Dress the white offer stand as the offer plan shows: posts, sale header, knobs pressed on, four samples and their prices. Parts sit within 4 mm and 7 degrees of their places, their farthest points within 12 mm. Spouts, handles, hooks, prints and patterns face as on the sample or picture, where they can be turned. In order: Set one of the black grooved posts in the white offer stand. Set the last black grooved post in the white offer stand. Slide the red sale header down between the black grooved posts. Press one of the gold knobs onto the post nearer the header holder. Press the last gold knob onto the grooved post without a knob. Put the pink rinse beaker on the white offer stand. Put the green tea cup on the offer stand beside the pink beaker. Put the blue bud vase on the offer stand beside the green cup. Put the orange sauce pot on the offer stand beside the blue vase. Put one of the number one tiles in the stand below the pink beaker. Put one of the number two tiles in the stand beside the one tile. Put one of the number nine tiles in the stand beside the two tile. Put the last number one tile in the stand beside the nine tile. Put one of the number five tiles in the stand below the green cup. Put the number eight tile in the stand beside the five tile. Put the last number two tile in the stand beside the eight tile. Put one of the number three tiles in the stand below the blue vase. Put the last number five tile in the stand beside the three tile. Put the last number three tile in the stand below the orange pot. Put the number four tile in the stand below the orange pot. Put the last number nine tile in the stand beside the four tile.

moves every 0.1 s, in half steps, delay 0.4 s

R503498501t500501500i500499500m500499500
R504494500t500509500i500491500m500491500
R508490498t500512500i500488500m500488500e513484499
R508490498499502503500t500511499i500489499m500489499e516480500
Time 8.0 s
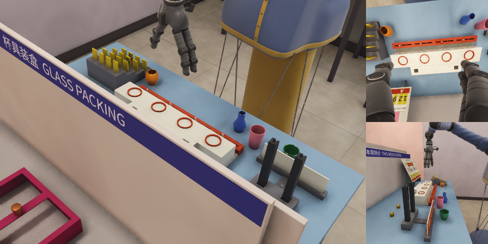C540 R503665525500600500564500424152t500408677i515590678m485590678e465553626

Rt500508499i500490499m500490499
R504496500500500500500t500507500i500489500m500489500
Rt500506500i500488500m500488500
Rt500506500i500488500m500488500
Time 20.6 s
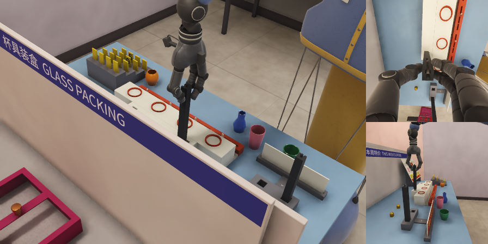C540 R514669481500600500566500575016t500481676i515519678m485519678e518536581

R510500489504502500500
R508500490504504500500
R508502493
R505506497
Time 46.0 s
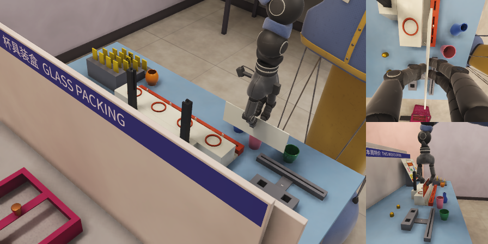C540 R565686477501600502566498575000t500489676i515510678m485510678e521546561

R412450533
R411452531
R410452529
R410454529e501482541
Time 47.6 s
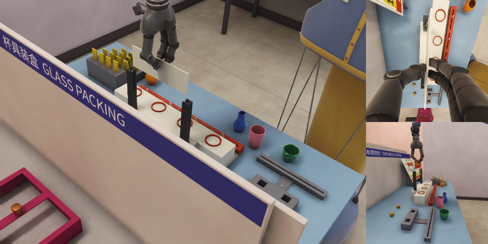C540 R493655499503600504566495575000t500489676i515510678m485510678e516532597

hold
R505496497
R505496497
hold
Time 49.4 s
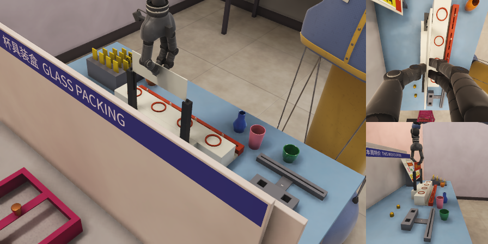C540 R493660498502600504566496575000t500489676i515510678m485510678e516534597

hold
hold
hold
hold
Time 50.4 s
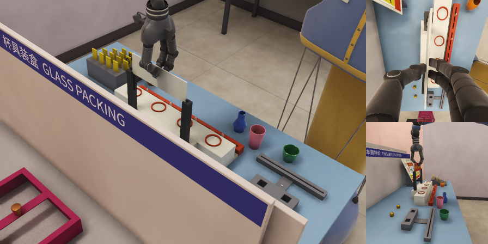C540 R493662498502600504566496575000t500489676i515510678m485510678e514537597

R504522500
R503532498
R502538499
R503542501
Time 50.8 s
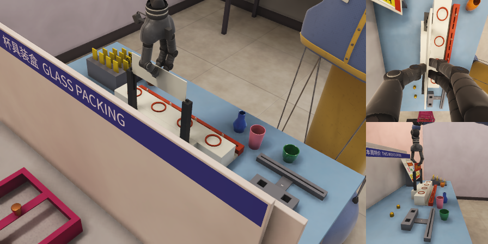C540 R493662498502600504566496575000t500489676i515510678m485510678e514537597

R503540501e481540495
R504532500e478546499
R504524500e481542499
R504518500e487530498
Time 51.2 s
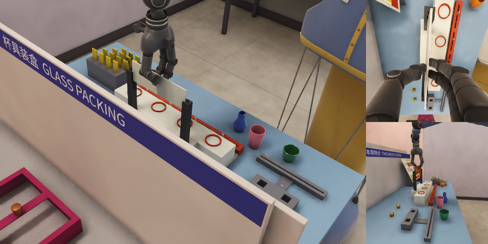C540 R493670498502600504566495575000t500489676i515510678m485510678e512541596

R503512498
hold
hold
Rt500513494i500488495m500489496
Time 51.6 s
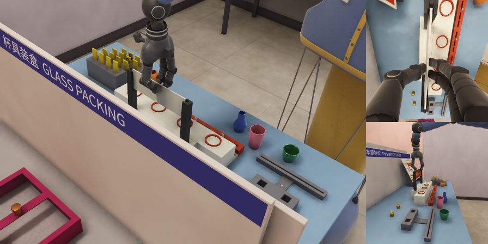C540 R493677499502600504566495575000t500489676i515510678m485510678e508549596

R503496501t500504498i500496498m500496498
R503494501t500499500i500501500m500501500
R503492501t500498500i500502500m500502500
R502484499t500497500i500503500m500503500
R503470498t500501500i500500499m500500499
R504450500t500496500i500505500m500504500
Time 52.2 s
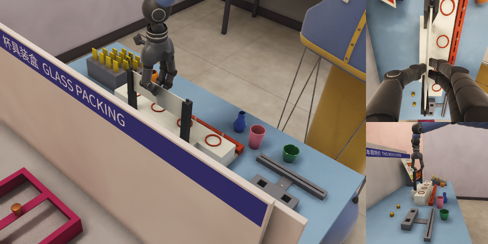C540 R493678498502600504566496575000t500489676i515510678m485510678e508550596

R506436499t500487500i500513500m500513500
R513440490t500484500i500516500m500516500
R525452479m500512500
R541464462e515482466
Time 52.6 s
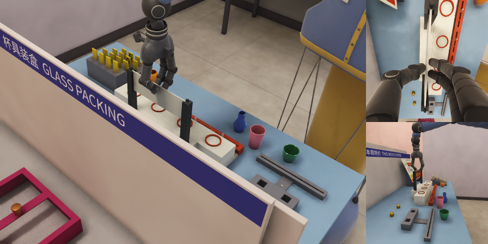C540 R493675498502600504566496575004t500486676i515512678m485513678e508548597

R555474447e517486453
R567490436500500500500e514498441
R573502430e513508435
R574512429e512514433
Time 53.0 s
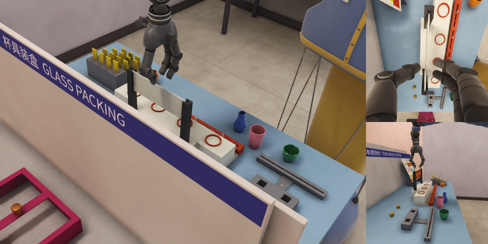C540 R496663496502600503566496575032t500472676i515526678m485526678e511543597

R573520430498500501500e512520430
R573524430e513524427
R571530431e515528426
R568534430
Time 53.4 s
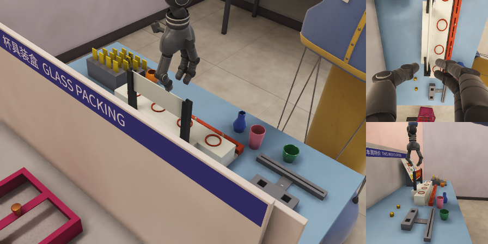C540 R508661483502600504566496575035t500470676i515529678m485528678e515540585

R568536430
R565540432498500501500
R565544432
R561548434e526538425
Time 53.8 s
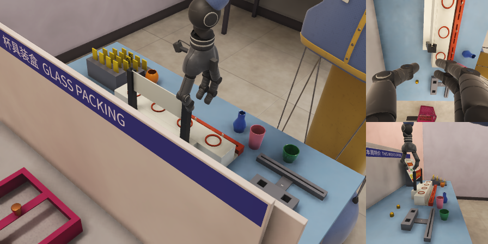C540 R523667467502600503566496575036t500470676i515529678m485528678e518544569

R559552435
R557554434
R553560436497498502500
R550564439
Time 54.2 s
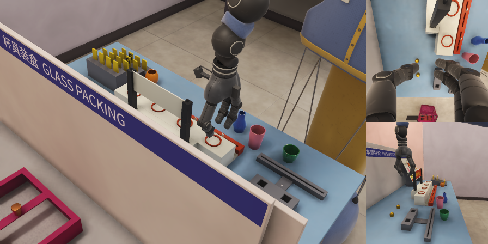C540 R537676452501600503566497575036t500470676i515529678m485528678e523552552

R545568442
R537574444
R528580449e535564440
R517580458
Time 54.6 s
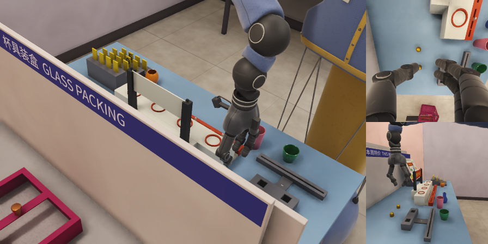C540 R549689438501600503566497575036t500470676i515529678m485528678e530561536

R507572468
R501552481497500502500
R498532492
R499512498
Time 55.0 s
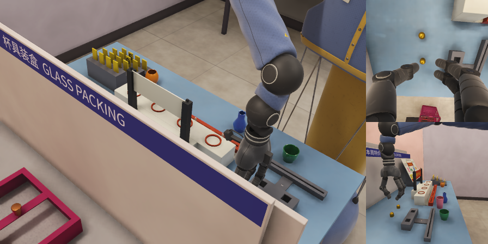C540 R557705425501600503566498575036t500470676i515529678m485528678e537573522

hold
hold
hold
hold
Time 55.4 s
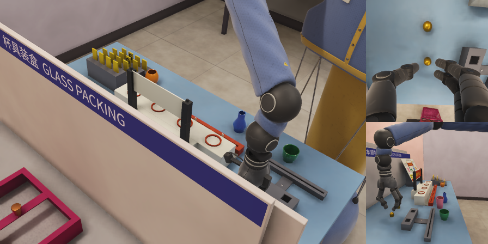C540 R557718420500600502566499575036t500470676i515529678m485528678e540583517

R501508502
R503518501
R503530501
R503536501t500504500i500496500m500496500
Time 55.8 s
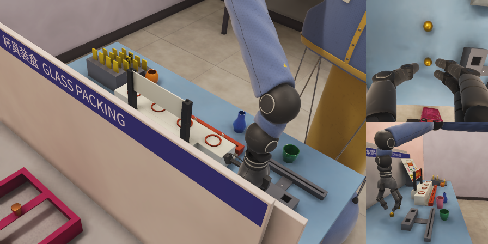C540 R557718420500600501566499575036t500470676i515529678m485528678e540583517

R503532501
R503522501t500504500i500496500m500496500
R501508502t500504499i500497499m500497499
Rt500501500i500498500m500499500
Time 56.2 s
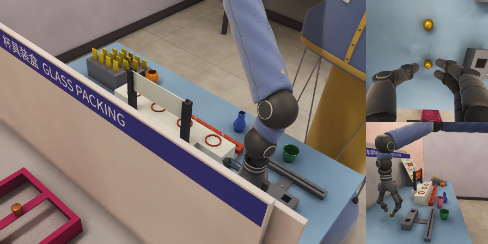C540 R557724420500600501566499575035t500470676i515529678m485528678e540586516

Rt500504499i500496499m500496499
Rt500502501i500498501m500498501
Rt500503501i500497501m500497501
Rt500503501i500497501m500497501
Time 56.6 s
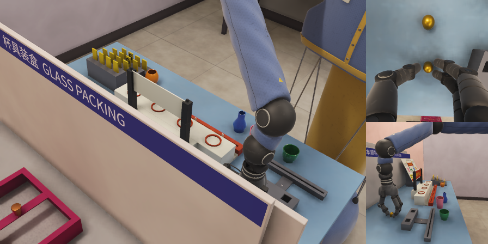C540 R557728420500600501566499575026t500476676i515524677m485524677e540590515

Rt500505500i500495500m500495500
Rt500505500i500494500m500494500
Rt500505500i500494500m500494500
Rt500500499i500494500m500499500
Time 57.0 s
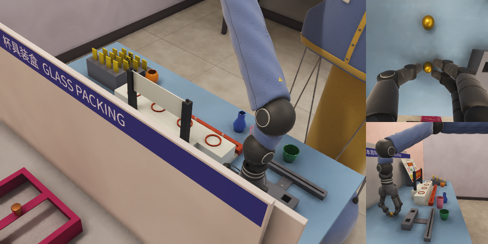C540 R557728420500600501566499575020t500478677i515521678m485521678e540590515

Rt500505498i500496498m500495498
Rt500515494i500491496m500489495
Rt500519492i500489494m500487494
Rt500517493m500487495
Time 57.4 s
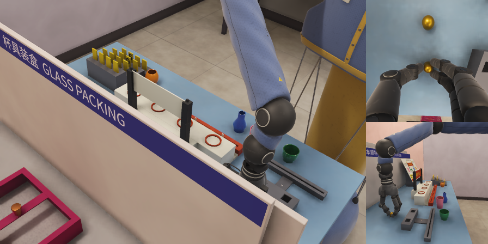C540 R557728420500600501566499575012t500482677i515516679m485517679e540590515

Ri500489496m500486495
Ri500490496
hold
hold
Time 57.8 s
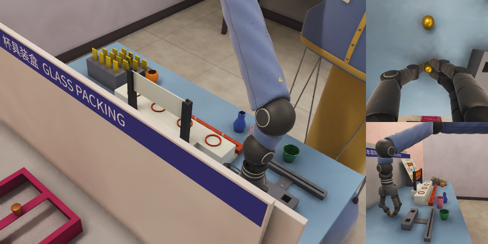C540 R557728420500600501566499575009t500484676i515514677m485516678e540590515

R501486502
R499470505
R490446515e490464515
R480430530502500499500e480446530
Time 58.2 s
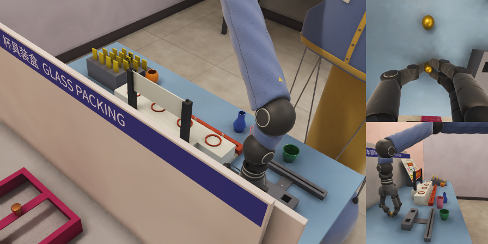C540 R557728420500600501566499575009t500484676i515514677m485516678e540590515

R470420543t500517493i500489496m500485494
R463416552
R459416556t500519491i500488495m500483493
R458420559t500521490i500486494m500481492
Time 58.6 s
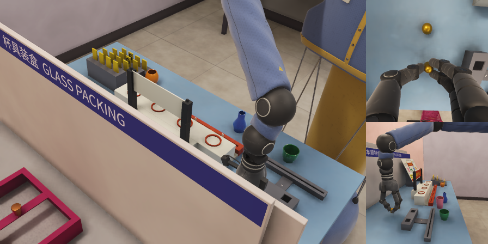C540 R555720423500600501566499575009t500484676i515514677m485516678e538585518

R456422560503500498500t500522490i500485494m500480492
R456422560
R457424562
R457426562503500498500e479450563
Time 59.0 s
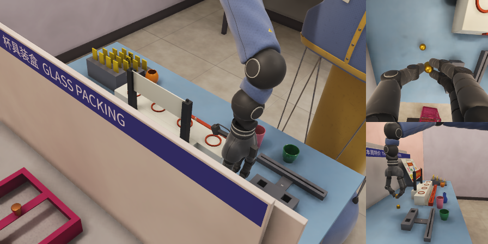C540 R547702434500600501566499575008t500484676i515514677m485516678e531571530

R456428563e483450563
R454430564e483454566
R453430567e484458567
R452434568e485462566
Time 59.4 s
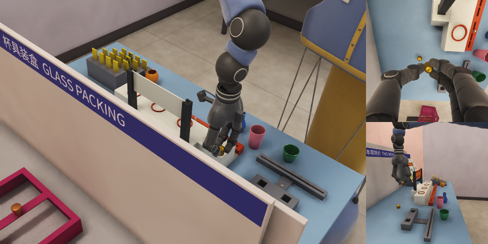C540 R537686448501600502566498575008t500485676i515513677m485516678e523559546

R452440568503500498500e485468566
R453448567e488472563
R461470555
R471488542t500519491i500487495m500481492
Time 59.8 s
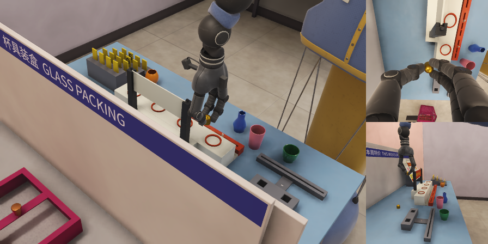C540 R527671462502600503566497575008t500485676i515513677m485516678e519548562

R485508525t500517492i500489496m500483493
R493516511t500515494i500491497m500485494
R499512503
hold
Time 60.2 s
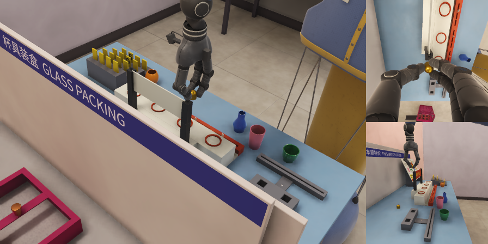C540 R517663476503600503566496575008t500485676i515513677m485516678e517541577

hold
hold
hold
R502500499
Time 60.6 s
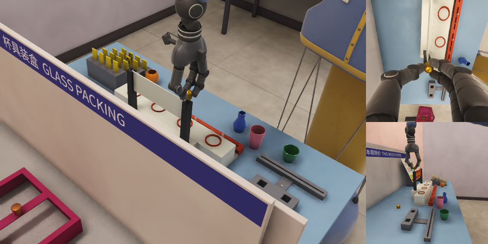C540 R515665479503600504566495575008t500484676i515514678m485516678e515543580

R501502497
R502504496
R503508498
R503508498
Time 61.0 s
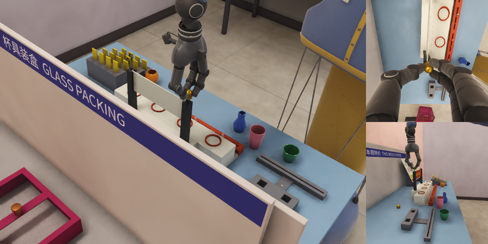C540 R515665479503600504566495575008t500484676i515514678m485516678e515542580

R502508499
R502508499
R503510501
R504508500
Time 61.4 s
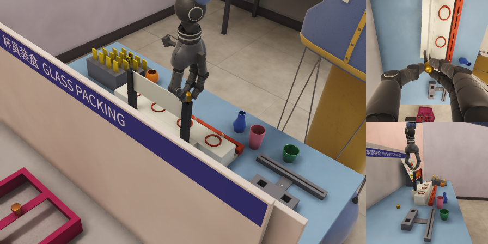C540 R515667478503600504566495575008t500484676i515514678m485516678e515543579

R504512500t500517492i500489496m500483493
R503516501t500520491i500487495m500481492
R503516501t500522489i500486494m500480491
R503516501i500484493m500481492
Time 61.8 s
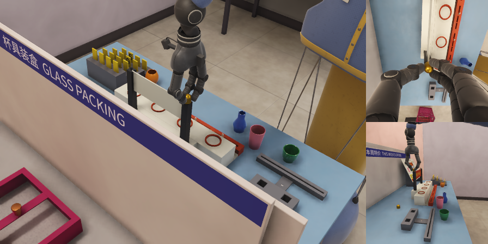C540 R514669478503600504566495575008t500484676i515514678m485516678e514545579

hold
hold
R503520501
R503524501
R504526502
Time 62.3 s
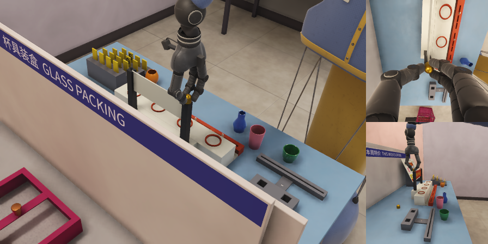C540 R515669478503600504566495575007t500485676i515513677m485517678e514545578

R504528502
R504528502
hold
R504528502
